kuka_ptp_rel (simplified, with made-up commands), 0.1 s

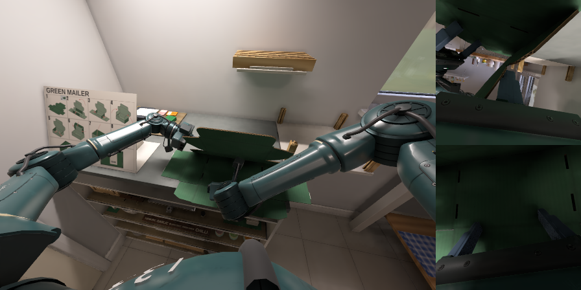R joints 97 2 -120 114 -138 77 -60, 418 40 19, 66 8 -75, 13 -99 1, 104. L joints 61 47 -66 74 -42 66 -85, 533 149 94, 1 -92 -38, 100 0 2, 0. Torso joints 404. Base. Head 12 40. Camera 112 18 462, 75 15 -64, 20 -98 0

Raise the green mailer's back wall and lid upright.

R: PTP_REL {A1 -0.02, A2 -0.05, A3 0.01, A4 -0.07, A5 0.04, A6 0.00, A7 -0.04}
R: GRIP(103.9)
L: PTP_REL {A1 -1.76, A2 1.40, A3 0.19, A4 2.42, A5 0.20, A6 -1.09, A7 -0.70}
L: GRIP(0.3)
